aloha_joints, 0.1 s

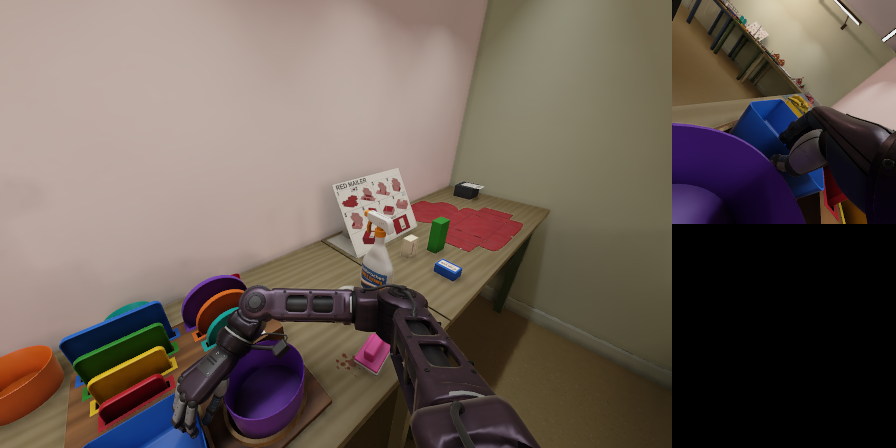R joints 62 46 -69 98 123 -62 -69, 429 -41 77, -6 36 -93, -24 90 36, 7, tips 13 29 104, 18 50 106, 3 47 104, -11 44 103, -23 45 91. Torso joints 576. Base. Head -42 26. Camera 119 -64 548, 67 -60 -44, -67 -74 0
[1.083, 0.802, -1.212, 1.719, 2.142, -1.078, -1.206, 0.09, 0.013, 0.029, 0.104, 0.018, 0.050, 0.106, 0.003, 0.047, 0.104, -0.011, 0.044, 0.103, -0.023, 0.045, 0.091, 0.576, 0.000, 0.000, 0.000, -0.733, 0.459]

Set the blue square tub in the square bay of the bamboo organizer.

[1.082, 0.802, -1.212, 1.718, 2.143, -1.078, -1.207, 0.30, 0.012, 0.021, 0.104, 0.018, 0.058, 0.105, 0.003, 0.057, 0.105, -0.011, 0.057, 0.103, -0.024, 0.057, 0.091, 0.576, 0.000, 0.000, 0.000, -0.733, 0.459]
